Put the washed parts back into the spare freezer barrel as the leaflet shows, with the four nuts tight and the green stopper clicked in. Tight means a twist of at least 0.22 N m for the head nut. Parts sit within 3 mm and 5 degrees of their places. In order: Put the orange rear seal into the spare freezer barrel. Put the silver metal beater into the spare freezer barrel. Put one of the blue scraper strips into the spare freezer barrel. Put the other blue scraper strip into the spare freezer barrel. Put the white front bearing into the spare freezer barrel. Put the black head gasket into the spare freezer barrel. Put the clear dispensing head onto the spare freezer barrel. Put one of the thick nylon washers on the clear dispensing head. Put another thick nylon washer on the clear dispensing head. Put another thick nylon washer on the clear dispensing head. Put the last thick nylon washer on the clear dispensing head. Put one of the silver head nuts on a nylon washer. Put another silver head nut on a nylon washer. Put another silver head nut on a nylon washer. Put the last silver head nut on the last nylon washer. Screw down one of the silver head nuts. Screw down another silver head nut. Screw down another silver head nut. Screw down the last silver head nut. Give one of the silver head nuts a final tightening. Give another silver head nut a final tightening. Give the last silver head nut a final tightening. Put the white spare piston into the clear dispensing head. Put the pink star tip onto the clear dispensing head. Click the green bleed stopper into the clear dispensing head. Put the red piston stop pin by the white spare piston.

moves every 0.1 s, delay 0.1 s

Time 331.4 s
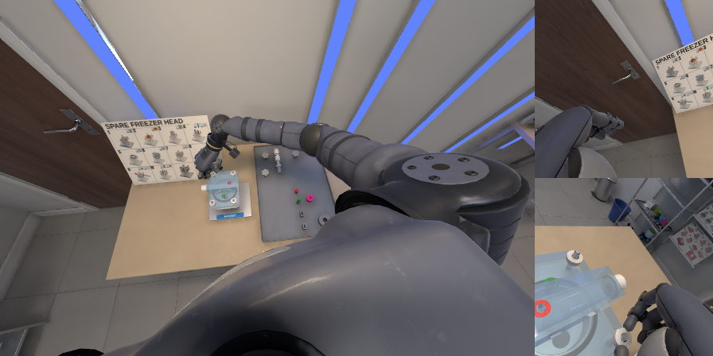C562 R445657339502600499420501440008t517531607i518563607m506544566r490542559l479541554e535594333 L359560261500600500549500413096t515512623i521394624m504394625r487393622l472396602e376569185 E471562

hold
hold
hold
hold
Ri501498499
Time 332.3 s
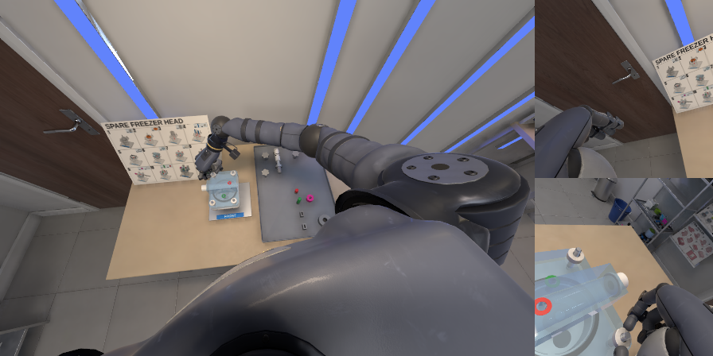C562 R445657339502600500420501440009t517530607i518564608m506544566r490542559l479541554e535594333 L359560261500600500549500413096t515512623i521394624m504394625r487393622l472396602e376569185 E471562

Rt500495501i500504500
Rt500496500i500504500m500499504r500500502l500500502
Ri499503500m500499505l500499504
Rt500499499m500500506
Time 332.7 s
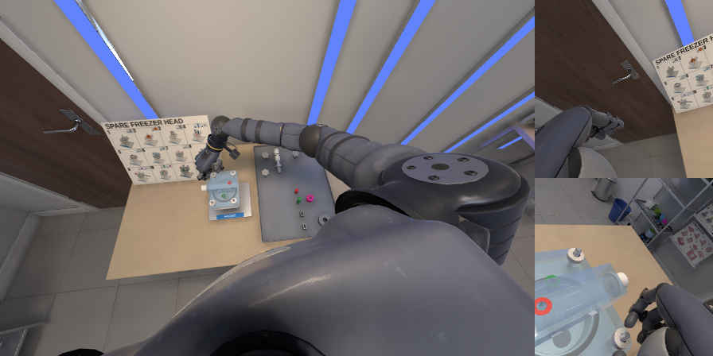C562 R445657339502600500420501440016t517525607i517569608m506543570r490542561l479540557e535594333 L359560261500600500549500413096t515512623i521394624m504394625r487393622l472396602e376569185 E471562

Rm500500504r500500502l500499503
Rm500500503r500500502
Rr500500502
Rr500500502l501500501
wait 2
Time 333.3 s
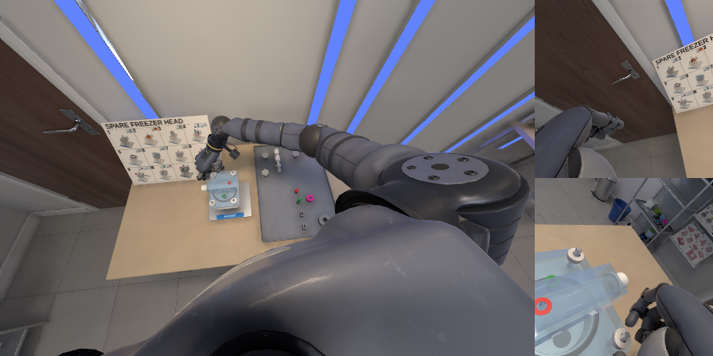C562 R445657339502600500420501440017t517524606i517569608m506543574r490542564l479539559e535594333 L359560261500600500549500413096t515512623i521394624m504394625r487393622l472396602e376569185 E471562

R500488500r500499501
R500475500
R500468500r500499501e506487510
R501470499e505486510
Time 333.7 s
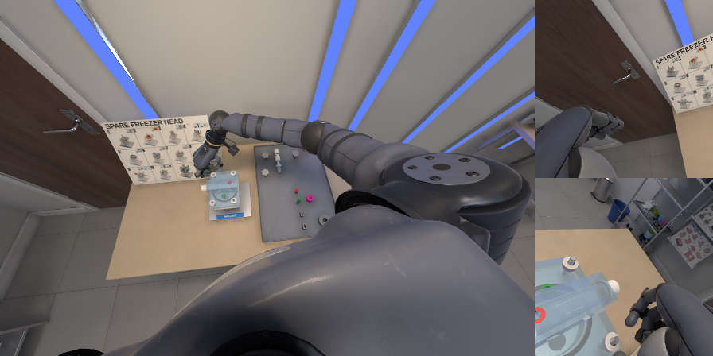C562 R445647339502600500420501440017t517524606i517569608m506543574r490541565l479539559e537591335 L359560261500600500549500413096t515512623i521394624m504394625r487393622l472396602e376569185 E471562

R501481500
R500493500499500500500
hold
hold
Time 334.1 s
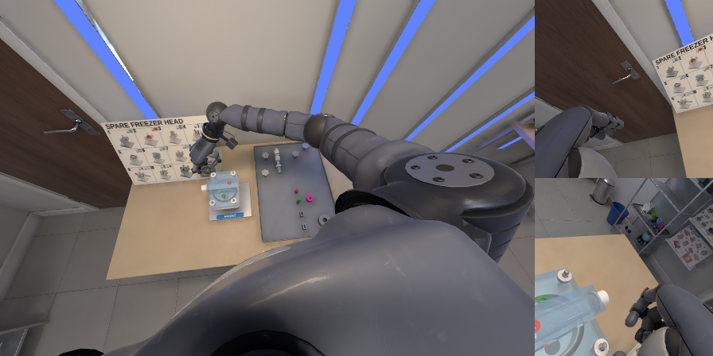C562 R445643339502600499420501440017t517524606i517569608m506543574r490540566l479539559e537589337 L359561261500600500549500413096t515512623i521394624m504394625r487393622l472396602e376569185 E471562

hold
Rt500498504i500504506m500500504
Rt501489513i501515515m499504522
Rt500476518i502527517m498525543
Rt499469512i504530509m499549544
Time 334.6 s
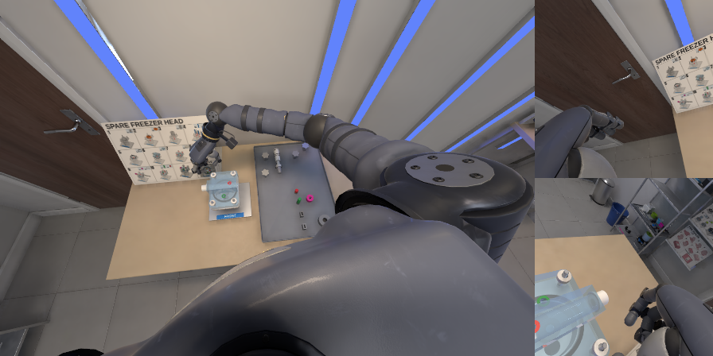C562 R445643339502600499420501440037t518514619i517585623m505547597r490540566l479539559e537589337 L359561261500600500549500413096t515512623i521394624m504394625r487393622l472396602e376569185 E471562

Rt500474504i505518502m500558528
Rt498486499i505508500m502538509
Rt498494499i503503500m502520501
Ri502502500
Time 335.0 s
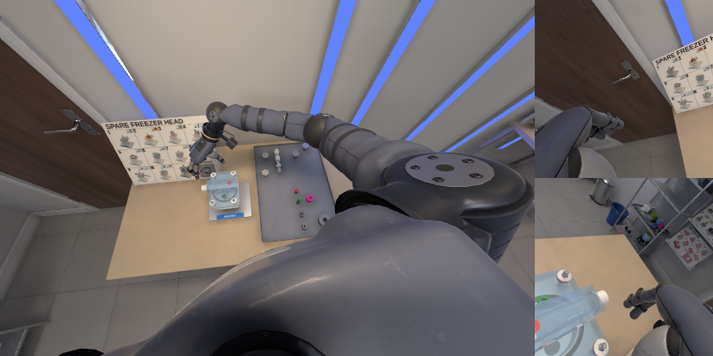C562 R445644339502600499420501440096t516489623i523604625m506601625r490540566l479539559e537589337 L359561261500600500549500413096t515512623i521394624m504394625r487393622l472396602e376569185 E471562

hold
R502499500t500504501i500493501m500495500
R508491503500501500500t500512501i500488501m500488500
R517484506500502500500i500487500m500488500
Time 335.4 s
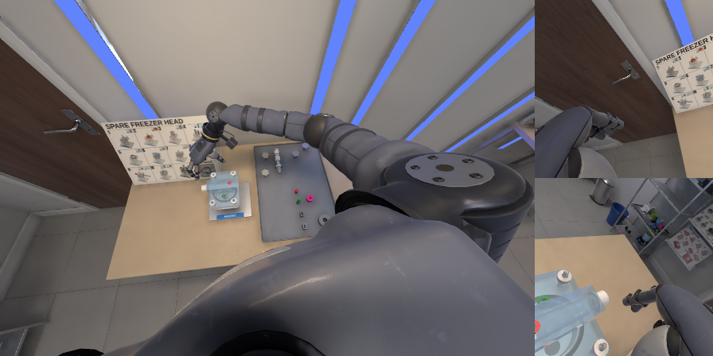C562 R446643339502600499420501440096t515490624i523601625m507603625r490540566l479539559e539589337 L359561261500600500549500413096t515512623i521394624m504394625r487393622l472396602e376569185 E471562

R531486511500503500500t500513500i500489500m500488500
R544493515500504500500t500512500i500488500m500488500
R549501517500505500500t500514500i500487500m500488500
R549508517500505500500t500512500i500490500m500488500
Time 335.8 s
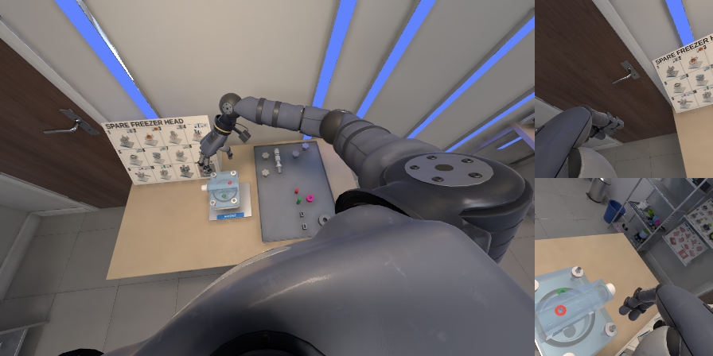C562 R461638345501600499417501444065t515506624i523585626m506587625r490540566l479539559e556587338 L359561261500600500549500413096t515512623i521394624m504394625r487393622l472396602e376569185 E471562

R547514516500506500500t500505500i500499500m500499500
R544519515500508500500i500498500m500497500e540497491
R542524515500509500500
R540529514500509500500t500503500i500496500m500495500r500500498l500500498
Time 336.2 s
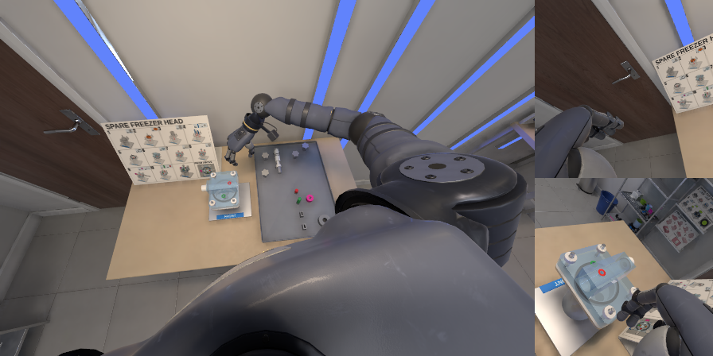C562 R481645352501600500411501453051t515514624i524579625m506581625r490540566l479539559e573586335 L359561261500600500549500413096t515512623i521394624m504394625r487393622l472396602e376569185 E471562

R536535512500509500500t500501500i500499500m500499500r500500501l500499500
R530540510500510500500t500506500i500498500m500498500r500500499l500500499
R521544507501512500500t500501500i500501500r500500501l500500501
R514545505501512500500m500499500r500500501
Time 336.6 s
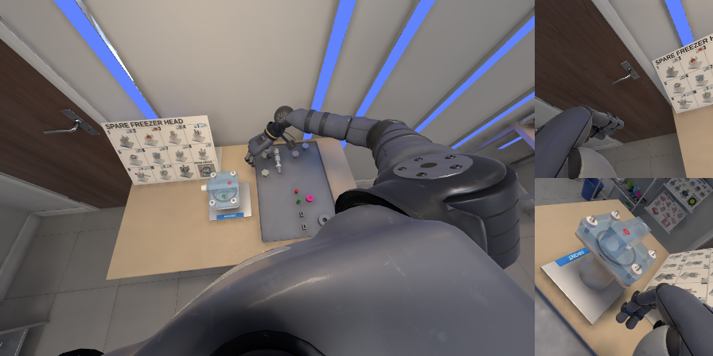C562 R496664357500600500405500470044t515518624i523576625m506577625r490540565l479539559e581590328 L359560261500600500549500413096t515512623i521394624m504394625r487393622l472396602e376569185 E471562

R506539502501508501500i500501500
R502530500
R500516499500501500500
R500505500
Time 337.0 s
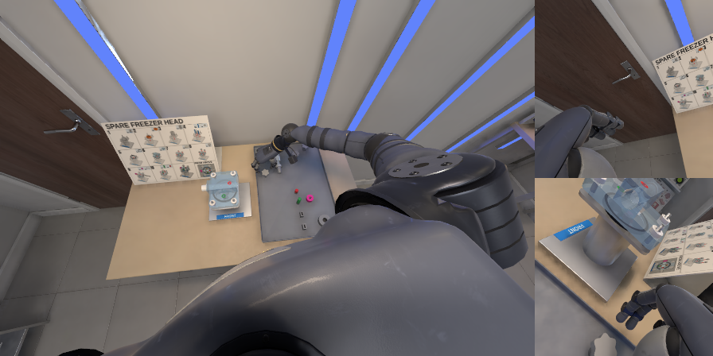C562 R498677358500600500403500477046t515516624i524577625m506577625r490540566l478539559e579596325 L359561261500600500549500413096t515512623i521394624m504394625r487393622l472396602e376569185 E471562

hold
hold
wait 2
R499508501
R499516501
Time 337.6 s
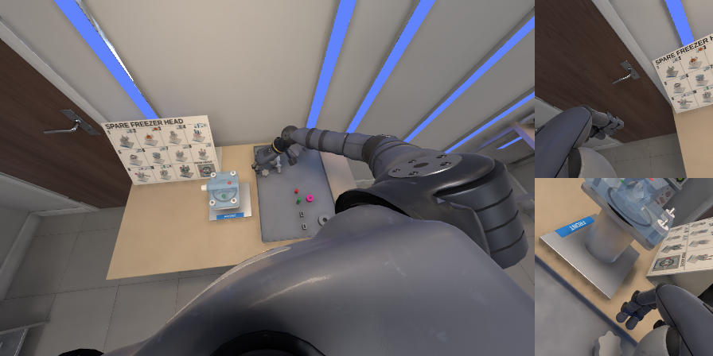C562 R498677358500600500403500477046t515516624i524577625m506577625r490540566l479539559e578596325 L359561261500600500549500413096t515512623i521394624m504394625r487393622l472396602e376569185 E471562

R499517500t500505500i500498500m500497500r500500499
R500513500t500502500i500497500m500498500r500500499e494503500
R501507500t500505499m500497499
R500502500t499500500i500499500m500500499r500500501
